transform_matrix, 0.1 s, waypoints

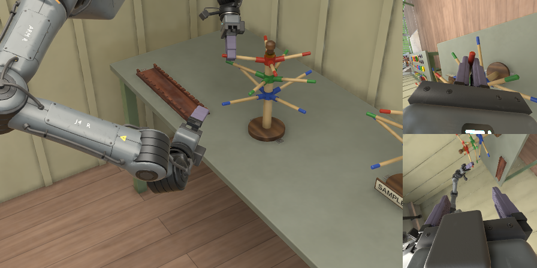R 309 -307 410, 11 98 -18, -33 -14 -93, 94. L 336 252 302, 11 -70 -71, -24 67 -70, 10. Base. Camera 494 -1316 1156, -13 79 -59, 99 14 -3
right matrix: 0.937 -0.333 0.108 0.309 -0.161 -0.135 0.978 -0.307 -0.311 -0.933 -0.180 0.410; gripper: 0.094
left matrix: -0.966 -0.237 0.105 0.336 -0.242 0.673 -0.699 0.252 0.095 -0.700 -0.707 0.302; gripper: 0.010
base: 0.000 0.000 0.000

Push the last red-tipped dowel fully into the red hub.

right matrix: 0.937 -0.333 0.108 0.309 -0.161 -0.135 0.978 -0.307 -0.311 -0.933 -0.180 0.411
left matrix: -0.966 -0.238 0.098 0.361 -0.238 0.681 -0.693 0.255 0.098 -0.693 -0.714 0.301; gripper: 0.000
